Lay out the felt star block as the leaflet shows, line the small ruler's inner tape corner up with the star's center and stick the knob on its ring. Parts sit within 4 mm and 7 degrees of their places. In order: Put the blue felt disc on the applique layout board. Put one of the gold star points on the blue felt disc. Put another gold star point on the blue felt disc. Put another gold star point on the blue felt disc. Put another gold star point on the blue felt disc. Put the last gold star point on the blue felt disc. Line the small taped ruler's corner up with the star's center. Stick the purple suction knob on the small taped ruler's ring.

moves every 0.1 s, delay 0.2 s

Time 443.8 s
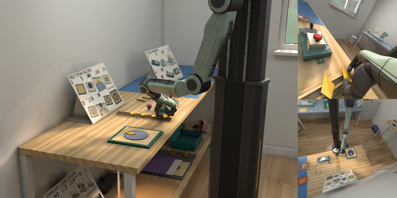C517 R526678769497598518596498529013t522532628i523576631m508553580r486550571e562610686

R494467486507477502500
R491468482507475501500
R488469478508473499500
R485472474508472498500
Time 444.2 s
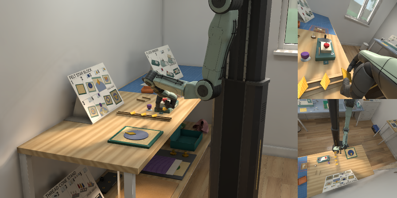C517 R523664764487596523582497558012t522533630i523576631m508553580r486550571e576614673

R483476471508472498500
R481480469507471498500
R480483467506471497500
R479487466506472497500
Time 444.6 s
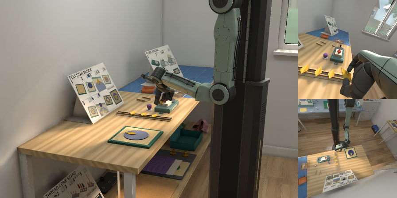C517 R516652752480594527550486585012t522533630i523576631m508553580r486550571e590614663

R478491465505472497500
R477495464505471497500
R478498464505471497500
R478502464504471496500
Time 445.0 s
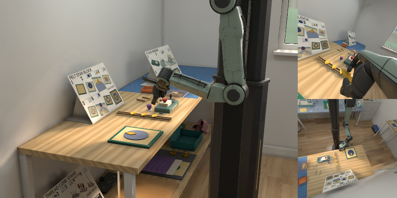C517 R506647737474593526509476597012t522533630i523576631m508553580r486550571e602612659

R477505464503471496500
R477509465502471496500
R478512466501471496500
R480515468500471496500
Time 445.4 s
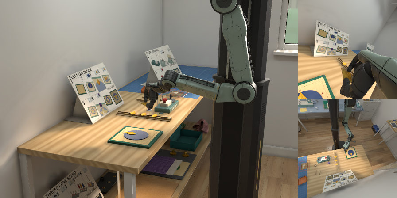C517 R496648721471594520466471589012t522533630i523576631m508553580r486550571e609610659

R481518471499472495500
R483521475498474495500
R485522479498476495500
R486522483497477495500
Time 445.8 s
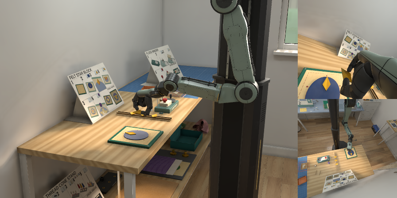C517 R488655707473596508430475567012t522533630i523576631m508553580r486550571e608611658

R488524486496478494500
R490527489495479493500
R492528491495480493500
R493528494494481493500
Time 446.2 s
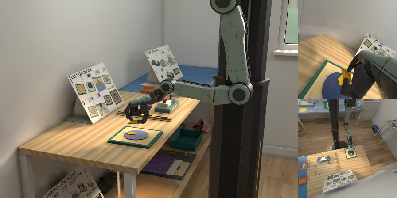C517 R483664700480598498411483543012t522533630i523576631m508553580r486550571e602612659

R495523496495486494500
R497516498496491496500
R500509499
hold
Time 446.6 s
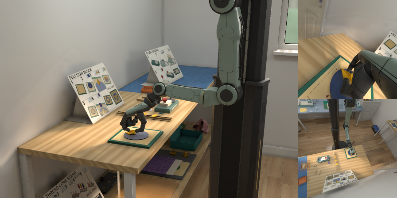C517 R480676697492599487402495519012t522533630i523576631m508553580r486550571e591614663

R500500500500500500500
hold
R500500500
R500501500498499500500
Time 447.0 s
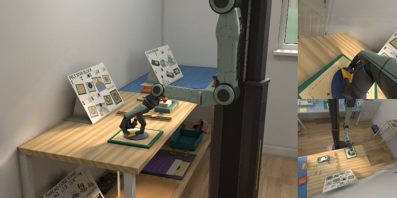C517 R480678697494599485401497515012t522533630i523576631m508553580r486550571e589614664

R500502501496499500500
R500503502495500500500
R500504501494500500500
R500503500
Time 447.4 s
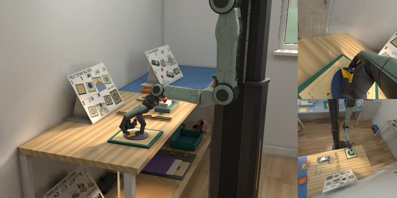C517 R480679697494598481401497514012t522533630i523576631m508553580r486550571e587614664

R500503500t500501498i501497498
Rt500501499i500499499
Rt500500501i500500501
Rt500499500i500501500
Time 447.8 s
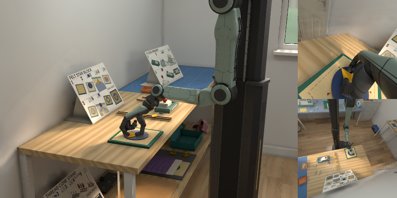C517 R480680697494597477401498514013t523533629i523576631m508553580r486550571e586614665

Ri500501500
Rt500498500i500502500
Rt500497500i500503500
Rt500493501i499506500m500500501r500500501
Rt500493500i499506499m500500505r500499505
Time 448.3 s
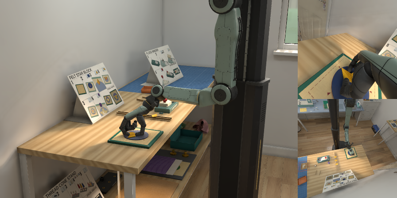C517 R480680697495597477401498514015t523532629i523578631m508553580r486550571e586614665

Rm500500507r500499506
Rm500500506r500499506
Rt499499500m500500504
Rr500500502
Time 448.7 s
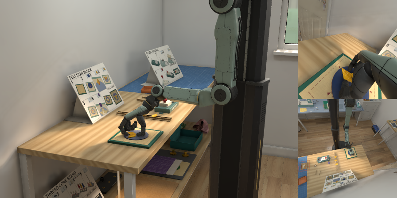C517 R480680697495597477401498514024t523525629i522584630m508553586r486549577e586614665

hold
Rt499500500m500500501
Rt500498500i500502500
R500497501
R500493503502501501500t500498500
R501487509505503504500t500501500
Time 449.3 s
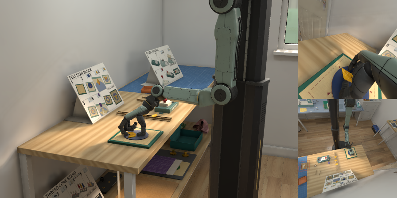C517 R480680697495597477401498514027t522523629i522586630m508552589r486549579e586614665

R501481515507505506500t500503500
R502479523509507507500
R501480532511509508500
R501483539512510509500t500501500
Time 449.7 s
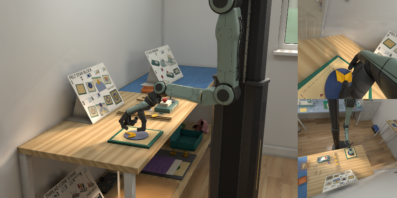C517 R480672704485598488403488521025t522525629i522586630m508552590r486549579e590614662

R500487544512511508500
R500490548511512507500
R500492551510512506500
R499495552507511504500
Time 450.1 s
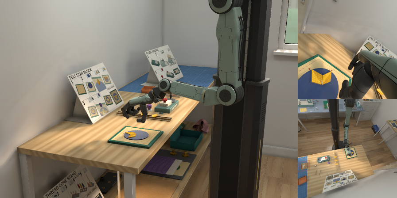C517 R480666724473596508410472533024t522526629i522586630m508552590r486549579e591614660

R499497553504511502500
R498499555501511500500
R498501555498511498500
R498503555495511496500
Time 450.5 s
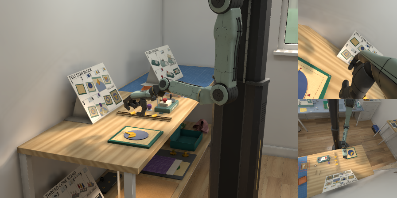C517 R480664748472594518418466546024t522526629i522586630m508552590r486549579e583614667

R498505555493511495500
R498508554491510493500
R497511552489510492500
R497514546490509492500
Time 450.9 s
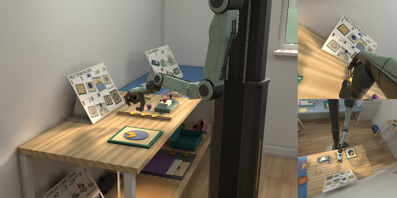C517 R479666769479597513423476559024t522526629i522586630m508552590r486549579e573613678

R498517537491507492500
R499515524493505494500
R499511513496503497500
R500507505
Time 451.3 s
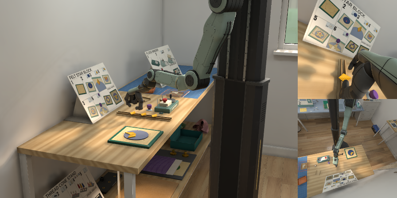C517 R479674788492600498430496571024t522526629i522586630m508552590r486549579e558605702

R501502501500501499500
hold
hold
R499504500
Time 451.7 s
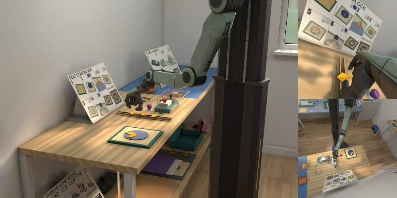C517 R479676789493600496431498572024t522526629i522586630m508552590r486549579e556604704

R498508500501500500500
R498511500
R499513500
R500510500
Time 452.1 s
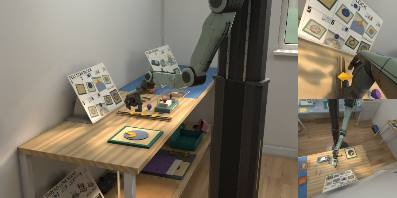C517 R478679789493600497431497572024t522526629i522586630m508552590r486549579e556603704

R500506499
hold
hold
Rt500502500i500498500
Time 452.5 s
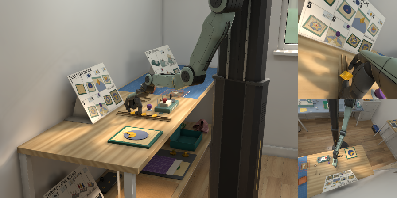C517 R478682789493600497431497572024t522526629i522586630m508552590r486549579e555603705

Rt500505500i500495500
R500501500t501508500i501492500
Rt500511500i501490500
Ri500495500
Rt500499500i500499499
